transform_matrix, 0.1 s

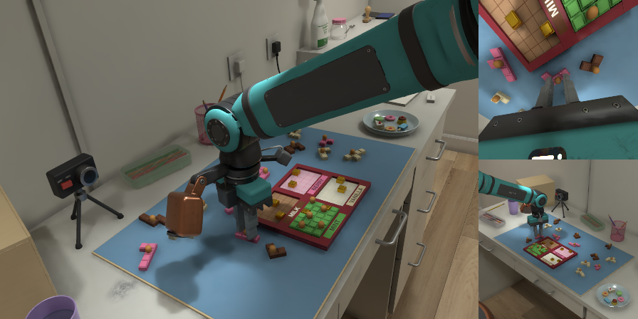R 662 -7 32, 0 0 -100, -97 23 0, 20. Camera 261 430 527, 59 -64 -50, -77 -64 -9
matrix: -0.232 -0.973 0.000 0.662 -0.973 0.232 0.002 -0.007 -0.002 0.000 -1.000 0.032; gripper: 0.020

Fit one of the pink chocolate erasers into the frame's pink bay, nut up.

matrix: -0.232 -0.973 0.000 0.662 -0.973 0.232 0.002 -0.007 -0.002 0.001 -1.000 0.032; gripper: 0.000
